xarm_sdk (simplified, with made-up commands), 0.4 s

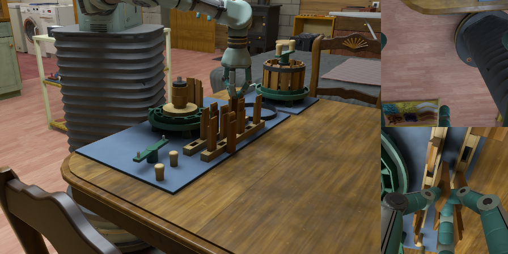R 573 -365 855, -1 1 -100, 75 -66 -1, 2, tips 0 -12 145, 7 5 144, -3 6 145. L 414 197 1044, 0 0 -100, 0 -100 0, 142, tips 0 82 147, 71 -41 147, -71 -41 147. Base. Camera 664 -1477 1186, -19 91 -37, 98 20 -1
right.set_servo_cartesian([573.0, -365.3, 854.6, -179.2, 0.0, 48.9])
right.set_gripper_position(12)
right.move_thumb(0.0, -12.3, 145.5)
right.move_index(6.9, 5.0, 143.6)
right.move_middle(-3.1, 5.5, 145.0)
left.set_servo_cartesian([413.6, 197.4, 1043.8, 179.9, 0.1, 0.0])
left.set_gripper_position(850)
left.move_thumb(0.0, 82.0, 146.6)
left.move_index(71.1, -41.0, 146.5)
left.move_middle(-71.1, -41.0, 146.5)
base.move(0.0, 0.0, 0.0)

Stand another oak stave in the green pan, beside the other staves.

right.set_servo_cartesian([568.2, -364.0, 948.8, -178.9, 0.1, 48.4])
right.set_gripper_position(204)
right.move_thumb(0.0, 17.1, 124.8)
right.move_index(-22.8, -13.7, 114.4)
right.move_middle(27.7, -16.6, 111.1)
left.set_servo_cartesian([413.6, 197.6, 1043.8, 180.0, 0.1, 0.0])
